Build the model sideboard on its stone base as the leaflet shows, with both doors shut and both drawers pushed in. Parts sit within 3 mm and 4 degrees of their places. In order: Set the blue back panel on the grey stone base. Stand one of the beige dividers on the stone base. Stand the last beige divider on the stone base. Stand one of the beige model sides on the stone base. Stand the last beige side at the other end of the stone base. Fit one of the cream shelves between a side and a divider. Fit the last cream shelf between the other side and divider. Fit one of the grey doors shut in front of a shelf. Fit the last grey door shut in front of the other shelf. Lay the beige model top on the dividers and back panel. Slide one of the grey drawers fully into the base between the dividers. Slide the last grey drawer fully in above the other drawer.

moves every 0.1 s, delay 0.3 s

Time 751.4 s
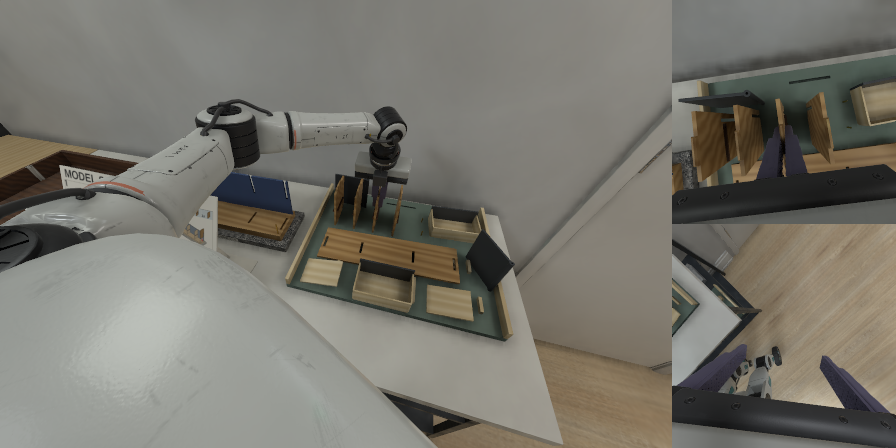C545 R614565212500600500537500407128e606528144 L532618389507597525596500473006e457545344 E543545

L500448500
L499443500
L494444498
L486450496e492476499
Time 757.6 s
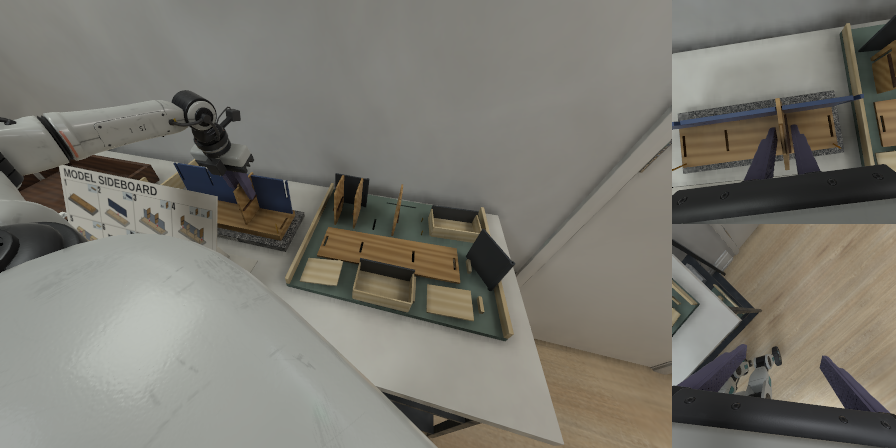C545 R614564212500600500537500407128e607528144 L436611390507597525597500474025e389538311 E543545

L500476500
L500469500
L500470500
L501476500
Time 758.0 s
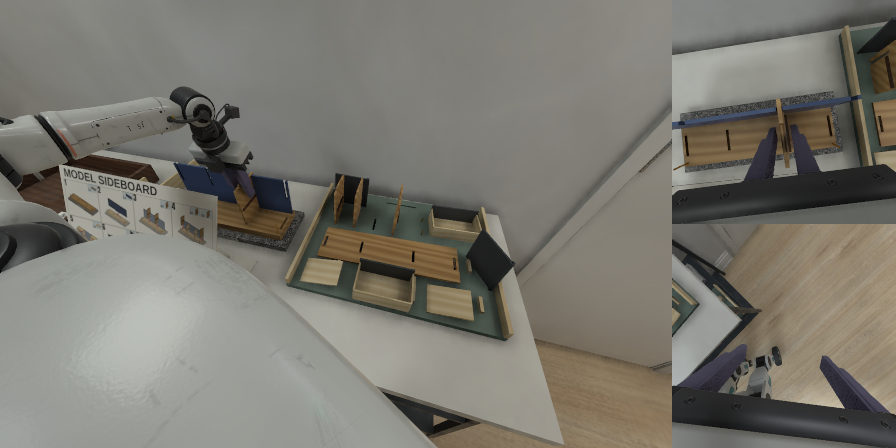C545 R614564212500600500537500407128e607528144 L436606390507597525597500474025e389539311 E543545

L505485501
L514494502
L527499504
L541501505
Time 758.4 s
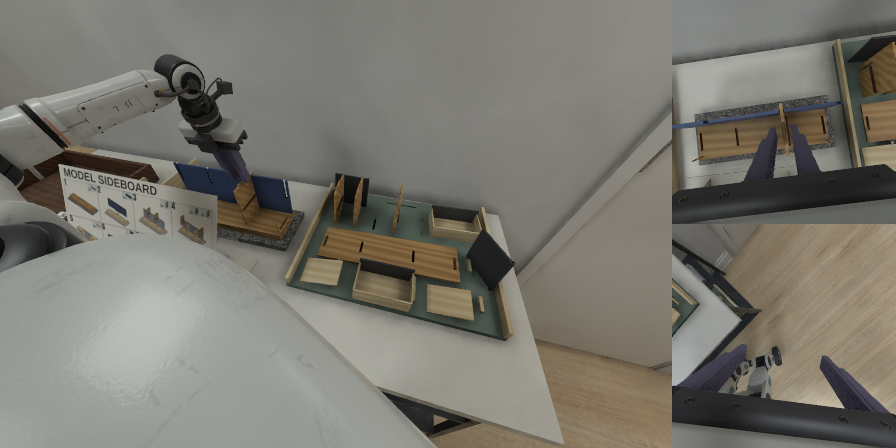C545 R614564212500600500537500407128e607528144 L436594390507597525597500474025e389538312 E543545

L550501505
L555500506
L557500507
L558500507e537493528
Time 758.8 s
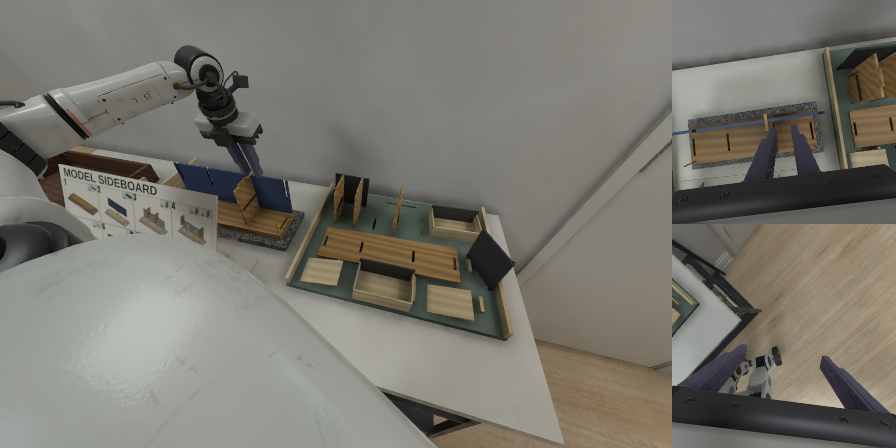C545 R614564212500600500537500407128e607528144 L450594391507597525597500474025e397537321 E543545

L558500506e540492526
L558500506e542492523
L554500506e542496520
L549500506e540499516
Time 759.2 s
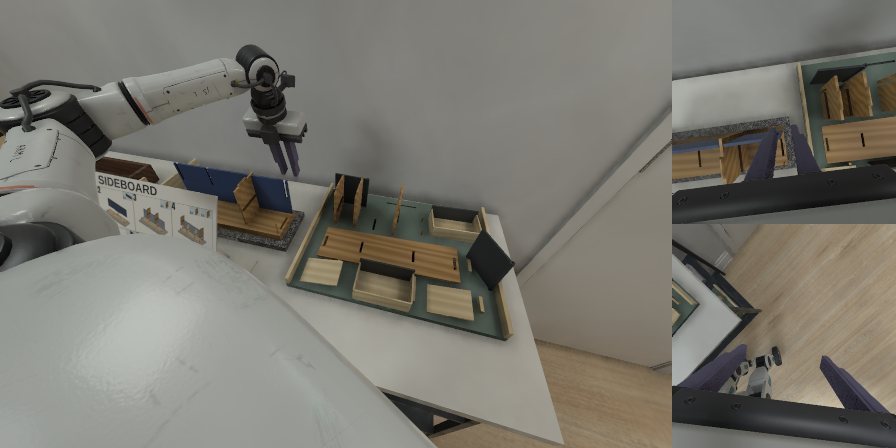C545 R614565212500600500537500407128e606528144 L476595394506597525597500474025e414535334 E543545

L537506504500501500500e532501511
L521512503e518500505
L509511502e505502501
L503504500501500499500
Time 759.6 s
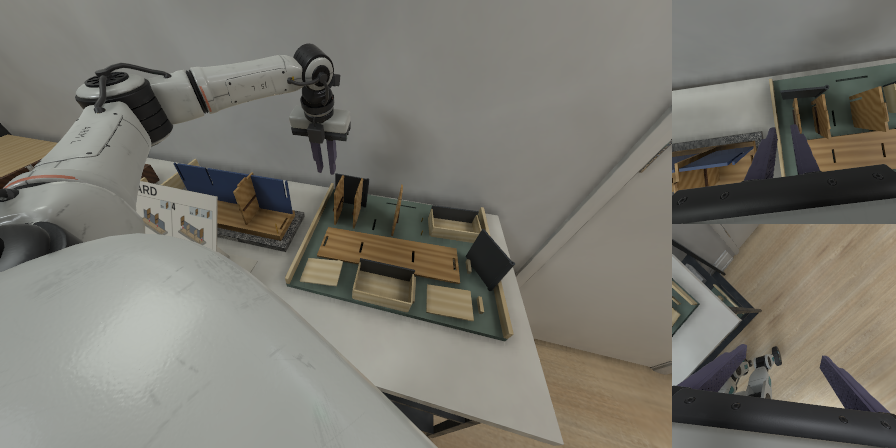C545 R614564212500600500537500407128e606528144 L499595397506597524597500474025e432534342 E543545

L500501500
hold
hold
hold
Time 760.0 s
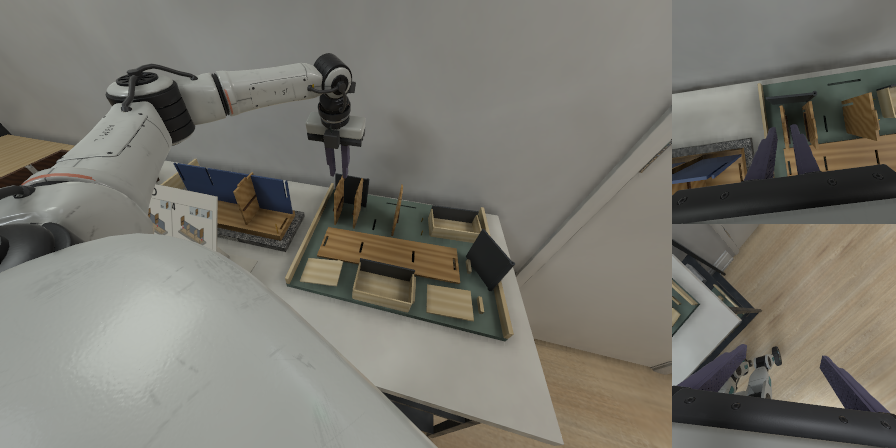C545 R614564212500600500537500407128e607528144 L503598397507597525596500474025e434534342 E543545

L500510499
L500519499
L500524500
L500525500
L500525499
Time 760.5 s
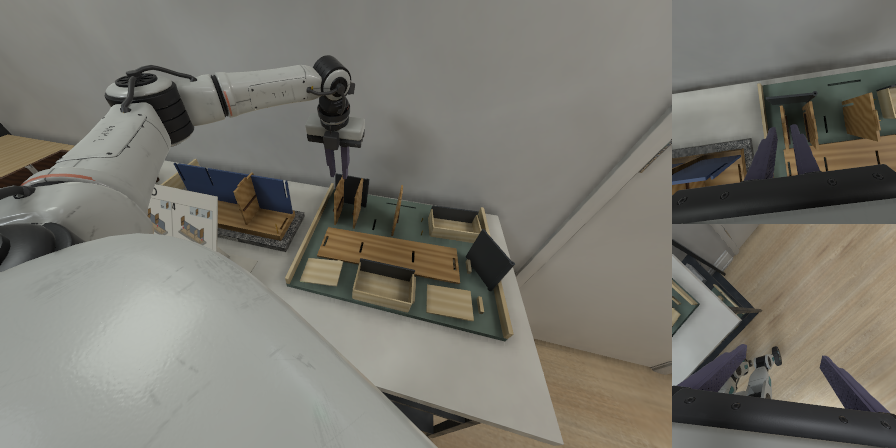C545 R614564212500600500537500407128e607528144 L503601397507597525596500474025e434536342 E543545

L500524500
L500521500
L500517500
L500510500
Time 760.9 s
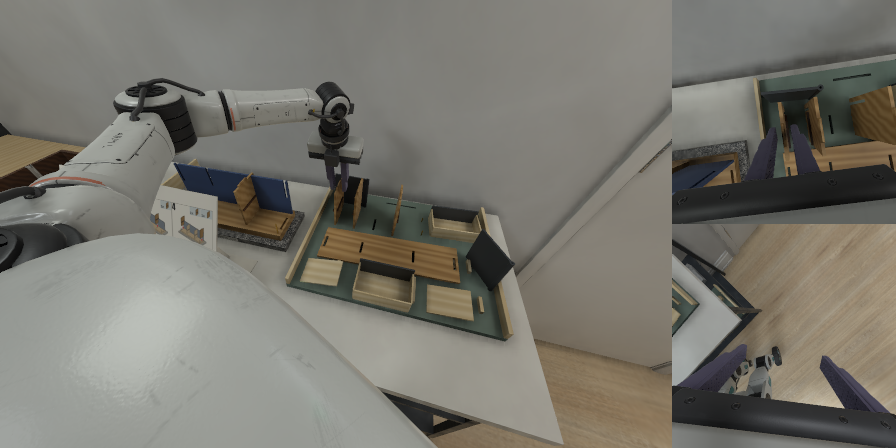C545 R614564212500600500537500407128e606528144 L503612397507597525596500473025e434539342 E543545

hold
hold
L500499500500500500476
hold
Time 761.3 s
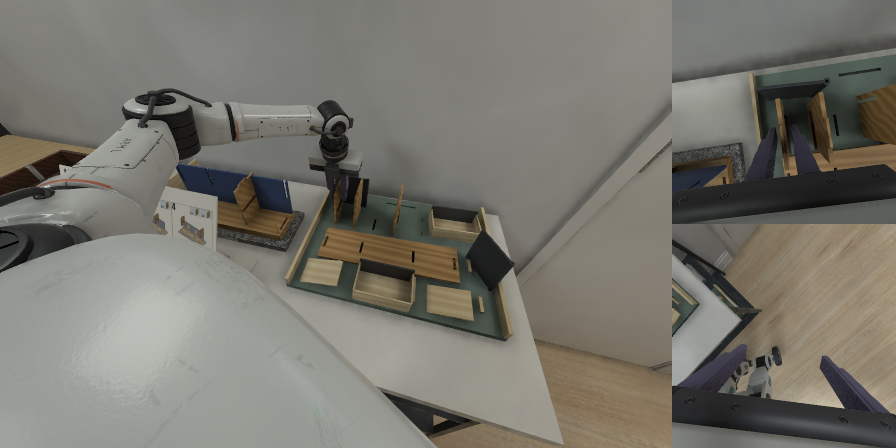C545 R614564212500600500537500407128e606528144 L503618397507597525596500474025e434541342 E543545

hold
L500500500
hold
hold
hold
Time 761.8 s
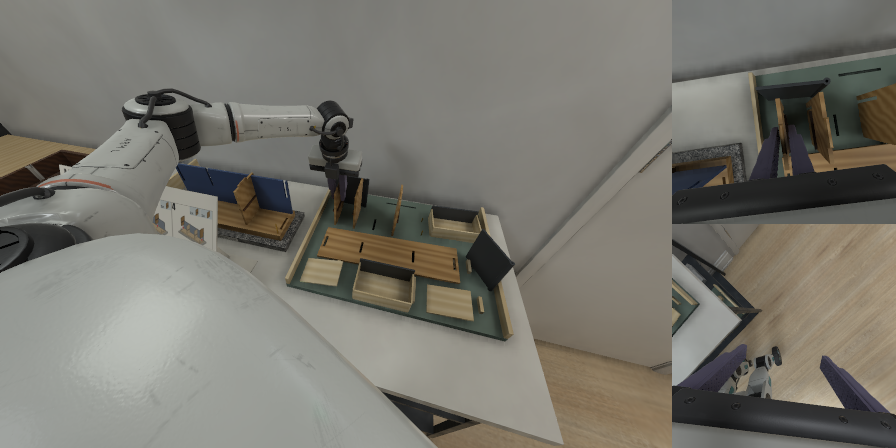C545 R614564212500600500537500407128e606528144 L503618397507597525596500474006e434541342 E543545

hold
L500491500
L500480500
L500467500
L500458500
L500449500e501482500
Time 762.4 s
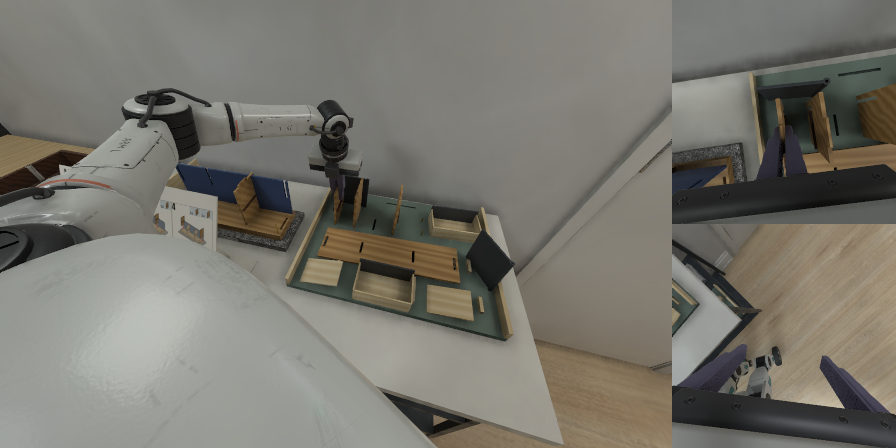C545 R614564212500600500537500407128e606528144 L503615397507597525596500473006e434540342 E543545

L500443500e503478500
L500441500
L497442501
L486451504
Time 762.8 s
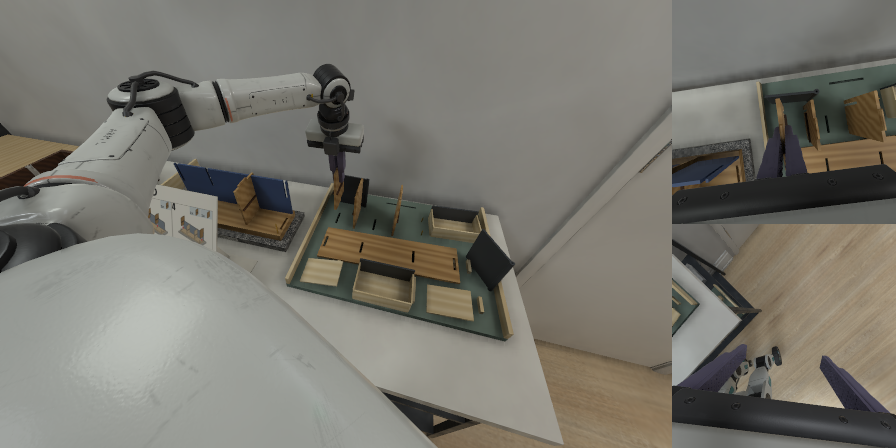C545 R614564212500600500537500407128e607528144 L503595397507597525596500473006e433532342 E543545

L472464507
L457480512
L447493515
L443499515
